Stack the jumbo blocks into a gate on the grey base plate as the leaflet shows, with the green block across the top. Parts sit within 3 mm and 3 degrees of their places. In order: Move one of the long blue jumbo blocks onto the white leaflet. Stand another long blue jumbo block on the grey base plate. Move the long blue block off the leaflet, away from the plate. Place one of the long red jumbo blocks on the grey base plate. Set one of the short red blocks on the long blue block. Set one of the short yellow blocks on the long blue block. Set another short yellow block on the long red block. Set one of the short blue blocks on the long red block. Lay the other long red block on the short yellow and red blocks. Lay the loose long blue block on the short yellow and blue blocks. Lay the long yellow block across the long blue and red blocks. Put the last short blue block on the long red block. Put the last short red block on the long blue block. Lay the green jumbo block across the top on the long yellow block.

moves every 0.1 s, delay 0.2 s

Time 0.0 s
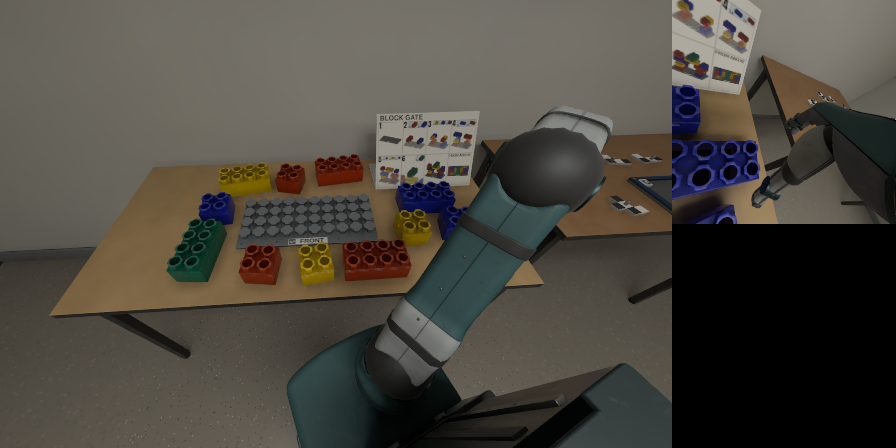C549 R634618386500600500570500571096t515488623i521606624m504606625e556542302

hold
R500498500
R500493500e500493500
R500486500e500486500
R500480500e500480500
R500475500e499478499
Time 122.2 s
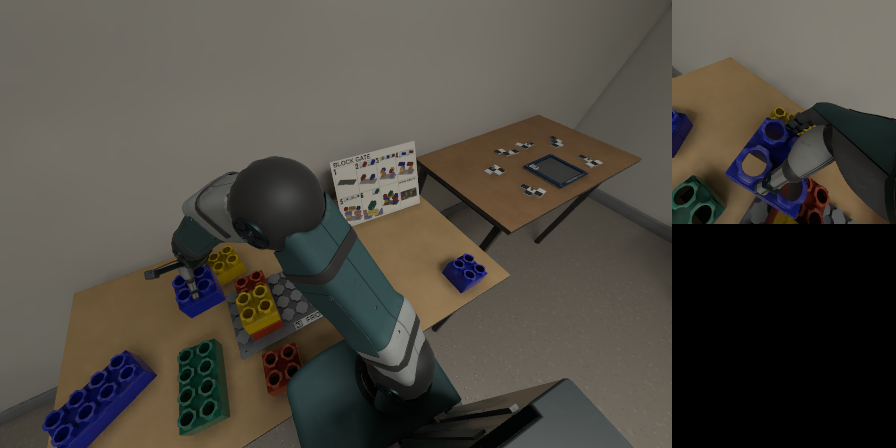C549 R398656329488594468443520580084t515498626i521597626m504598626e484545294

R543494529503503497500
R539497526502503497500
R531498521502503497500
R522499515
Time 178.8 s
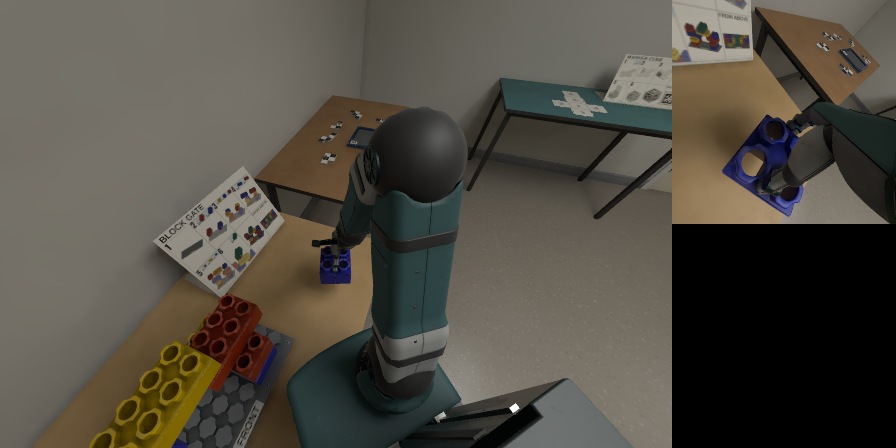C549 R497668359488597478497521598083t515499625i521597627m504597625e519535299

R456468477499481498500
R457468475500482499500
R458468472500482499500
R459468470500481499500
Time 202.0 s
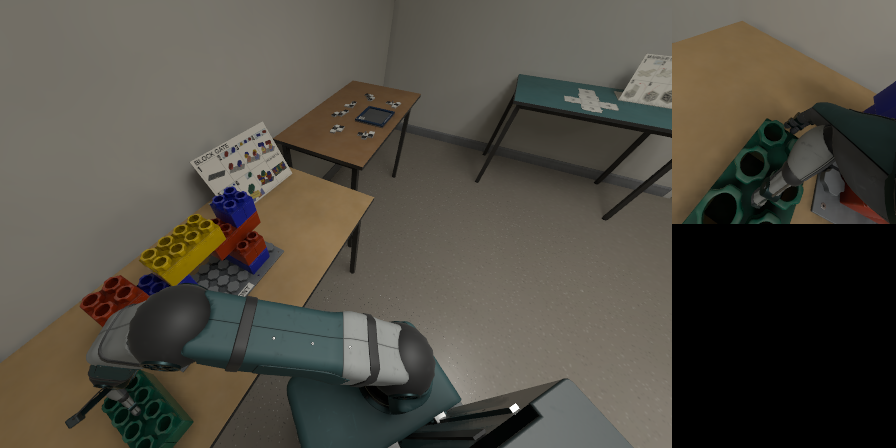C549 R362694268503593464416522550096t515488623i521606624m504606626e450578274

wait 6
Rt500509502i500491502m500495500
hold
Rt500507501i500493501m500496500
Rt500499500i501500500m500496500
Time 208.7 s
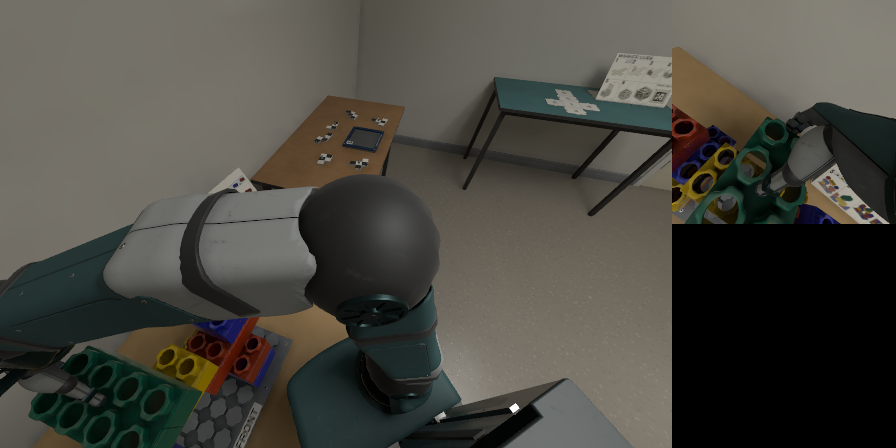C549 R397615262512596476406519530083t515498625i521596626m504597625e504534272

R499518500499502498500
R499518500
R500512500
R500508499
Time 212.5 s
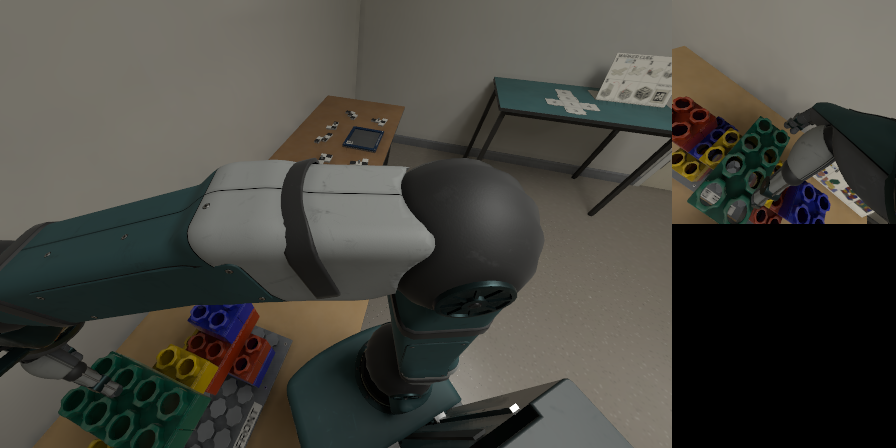C549 R411601264514596476407521530096t515488623i521606624m504607625e519531273

hold
R500500500
hold
hold
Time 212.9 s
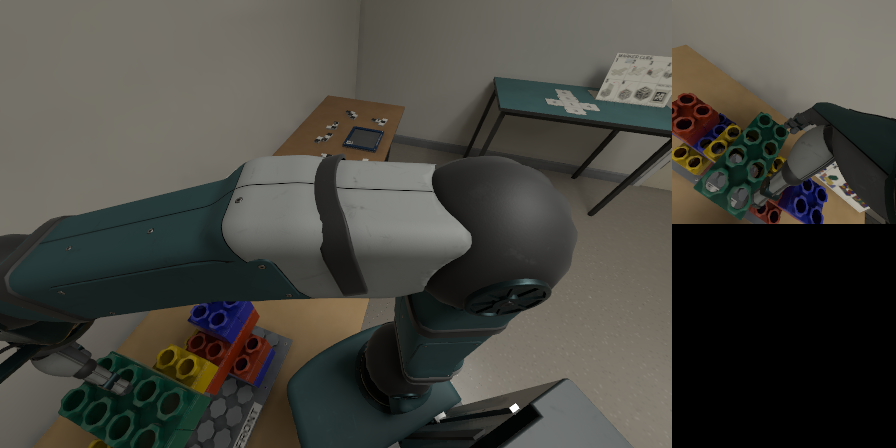C549 R414600265515596477407522530096t515488623i521606624m504607625e522531273

hold
hold
hold
hold
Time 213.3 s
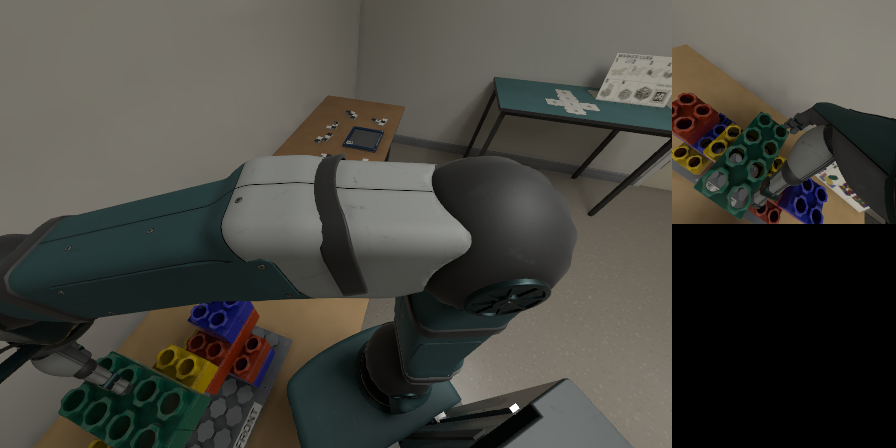C549 R414600265515596477407522530096t515488623i521606624m504607625e522531273

hold
hold
hold
hold
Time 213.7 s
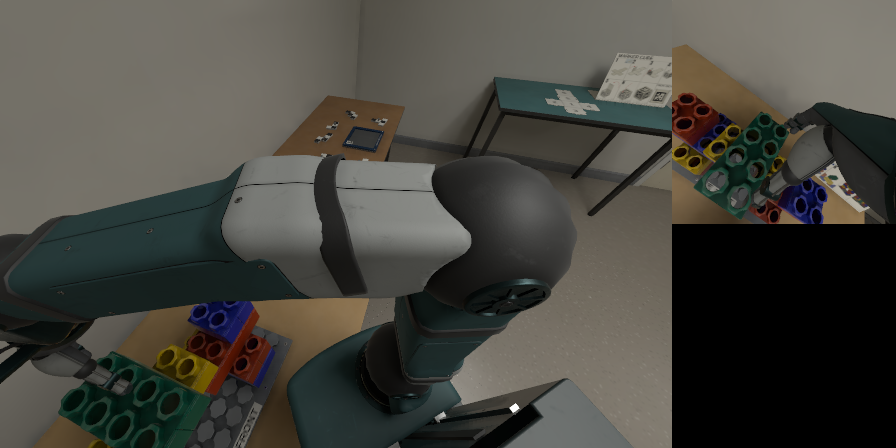C549 R414600265515596477407522530096t515488623i521606624m504607625e522531273

done
